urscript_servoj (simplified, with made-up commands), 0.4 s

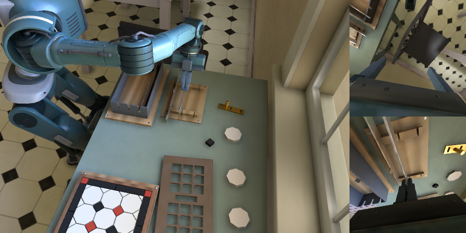R joints 104 28 -113 86 -83 94 -17, 494 -205 892, -10 -33 -94, 95 -32 1, 3. L joints 117 34 -102 79 -69 98 -136, 515 195 1063, 0 0 -100, 0 100 0, 110. Torso joints 328. Base. Camera 318 -991 1658, 12 64 -76, 99 -13 4
right: servoj([1.8073, 0.4928, -1.9713, 1.4980, -1.4466, 1.6363, -0.3053])
right: rq_move(248)
left: servoj([2.0464, 0.5995, -1.7745, 1.3838, -1.2012, 1.7134, -2.3696])
left: rq_move(0)
set_torso([0.328])
set_base([0.000, 0.000, 0.0000])

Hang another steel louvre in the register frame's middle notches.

right: servoj([1.8899, 0.5402, -1.9221, 1.7609, -1.3719, 1.7064, -0.1026])
right: rq_move(255)
left: servoj([2.0464, 0.6000, -1.7744, 1.3848, -1.2014, 1.7131, -2.3691])
